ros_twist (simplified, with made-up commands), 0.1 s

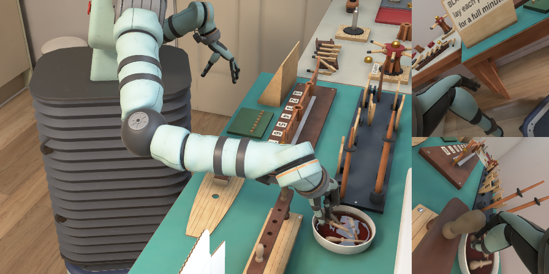R 420 -592 34, 13 -11 -98, 74 67 2, 1, tips 13 29 105, 13 49 105, 5 37 59. L 292 143 -20, -23 -13 -96, -97 9 22, 81, tips 13 10 103, 18 -89 104, 3 -90 105. Base. Camera 116 -1398 764, 7 84 -54, 100 -9 -1

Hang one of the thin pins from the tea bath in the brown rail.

right_twist: {linear: {x: -0.004, y: -0.017, z: 0.125}, angular: {x: 0.24, y: -0.18, z: -0.36}}
right_gripper: {position: 0.000}
right_thumb: {thumb_x: 0.000, thumb_y: 0.000, thumb_z: 0.000}
right_index: {index_x: 0.000, index_y: 0.000, index_z: 0.000}
right_middle: {middle_x: 0.000, middle_y: 0.000, middle_z: 0.000}
left_twist: {linear: {x: 0.000, y: 0.000, z: 0.000}, angular: {x: 0.00, y: 0.00, z: 0.00}}
left_gripper: {position: 0.081}
left_thumb: {thumb_x: 0.000, thumb_y: 0.000, thumb_z: 0.000}
left_index: {index_x: 0.000, index_y: 0.000, index_z: 0.000}
left_middle: {middle_x: 0.000, middle_y: 0.000, middle_z: 0.000}
cmd_vel: {linear: {x: 0.000, y: 0.000}, angular: {z: 0.00}}
